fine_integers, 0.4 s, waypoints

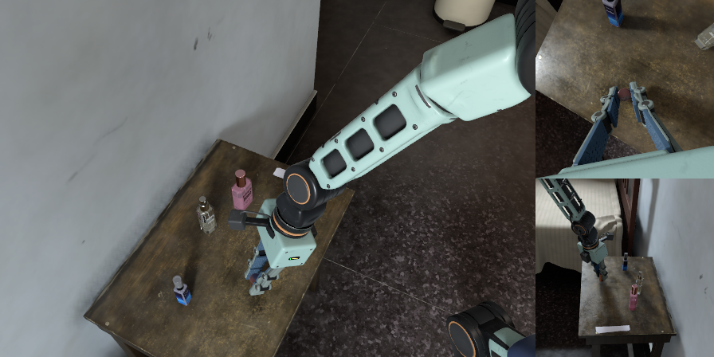R 337 552 548, 2 33 -94, 100 -2 1, 20. Camera -27 632 1350, 57 -17 -80, -31 -95 -2
33686,55165,54833,-20571,-20299,-3696,2021

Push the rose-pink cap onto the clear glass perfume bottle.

39244,55957,63242,-20576,-20297,-3684,0
